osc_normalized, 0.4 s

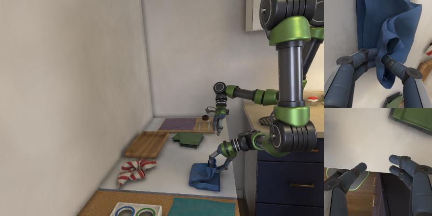R 503 -64 132, 16 7 -98, 70 -71 6, 42, tips 0 -30 145, 12 29 146, -12 29 146. L 384 156 38, 46 30 -84, 70 46 55, 1, tips 0 11 144, 12 -6 144, -12 -7 145. Base. Camera -167 997 644, 70 -66 -27, -71 -70 -9

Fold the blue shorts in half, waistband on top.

[0.000, 0.000, 0.000, 0.000, 0.000, 0.000, 0.32, 0.000, 0.000, 0.000, 0.000, 0.000, 0.000, 0.000, 0.000, 0.000, -0.006, -0.001, -0.003, -0.006, 0.005, 0.000, 1.00, 0.000, 0.000, 0.000, 0.000, 0.000, 0.000, 0.000, 0.000, 0.000, 0.000, 0.000, 0.000]
